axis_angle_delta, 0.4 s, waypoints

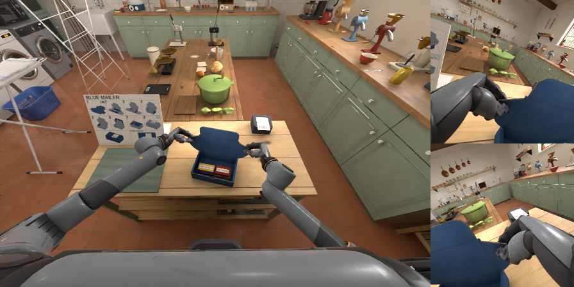R 529 -154 944, 47 67 -57, 82 -57 1, 0, tips 17 39 124, 24 54 124, 6 54 125, -13 42 57. L 596 115 945, 10 -82 -56, -99 -13 1, 0, tips 16 -39 124, 24 -53 125, 6 -55 125, -13 -42 57. Head -1 52. Camera 127 0 1502, 62 -1 -78, -1 -100 0

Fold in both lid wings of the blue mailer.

right position: -0.9 1.0 -0.1; rotation: 0.01 0.00 -1.00 18.0; thumb: 0.3 1.1 -0.4; index: 0.0 -0.3 -0.1; middle: 0.0 -1.0 -0.5; ring: 0.0 0.1 -0.1
left position: -1.3 -0.5 -0.2; rotation: 0.01 0.00 1.00 18.2; thumb: 0.2 -1.3 -0.4; index: -0.1 0.7 -0.3; middle: 0.0 0.8 -0.4; ring: 0.0 -0.1 0.0
